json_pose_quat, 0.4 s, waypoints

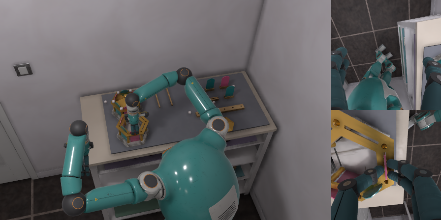R 433 1 128, -4 5 -100, -85 52 6, 4, tips 0 -11 145, 12 9 146, -12 10 146. L 355 340 287, 0 1 -100, 73 -69 -1, 126, tips 0 75 145, 12 -74 147, -12 -74 147. Base. Camera -521 710 1682, 46 -46 -76, -69 -72 1
{"right": {"position": [0.433, 0.001, 0.128], "rotation": [0.007, 0.491, -0.871, -0.033], "gripper": 0.004, "thumb": [0.000, -0.011, 0.145], "index": [0.012, 0.009, 0.146], "middle": [-0.012, 0.010, 0.146]}, "left": {"position": [0.355, 0.340, 0.287], "rotation": [0.003, -0.919, -0.395, 0.000], "gripper": 0.126, "thumb": [0.000, 0.075, 0.145], "index": [0.012, -0.074, 0.147], "middle": [-0.012, -0.074, 0.147]}, "base": [0.000, 0.000, 0.000]}

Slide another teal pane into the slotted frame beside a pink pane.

{"right": {"position": [0.434, 0.001, 0.128], "gripper": 0.020, "thumb": [0.000, -0.019, 0.145], "index": [0.012, 0.018, 0.146], "middle": [-0.012, 0.018, 0.146]}, "left": {"position": [0.355, 0.339, 0.287]}}
